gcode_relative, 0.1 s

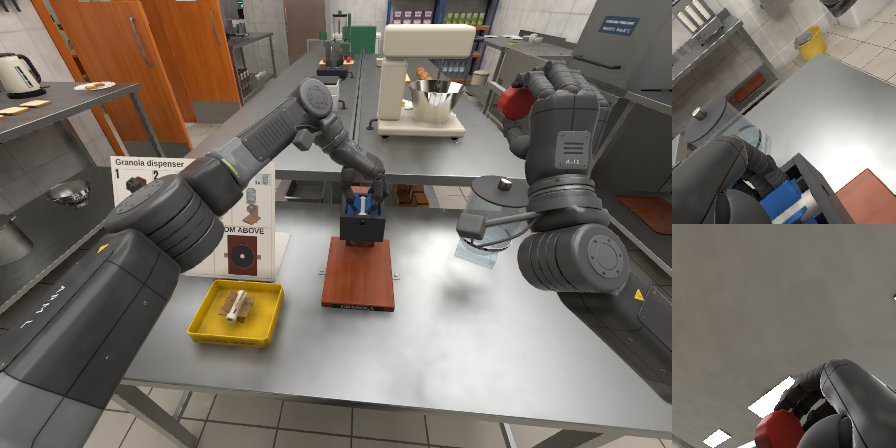R 545 -207 448, 100 1 1, -1 0 100, 34, tips 15 22 124, 21 71 125, 4 71 125, -12 64 122, -28 66 109. L 598 -5 225, -4 -3 -100, 10 99 -4, 13, tips 15 -33 123, 21 -62 125, 4 -60 124, -13 -61 121, -28 -59 109. Base. Head 5 34. Camera 125 6 561, 77 8 -63, 9 -100 -1

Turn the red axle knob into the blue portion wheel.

T1 G91 G1 X-3.2 Y12.0 Z-13.0 A-0.2 B-0.9 C-0.4 S18.4
T2 G91 G1 X0.0 Y0.0 Z0.0 A0.0 B0.0 C0.0 S13.8
T2 M100 (thumb) -0.6 2.7 0.5
T2 M100 (index) -0.2 -2.1 0.6
T2 M100 (middle) -0.1 -1.6 0.6
T2 M100 (ring) -0.1 -1.6 0.2
T2 M100 (little) -0.1 -1.5 0.0
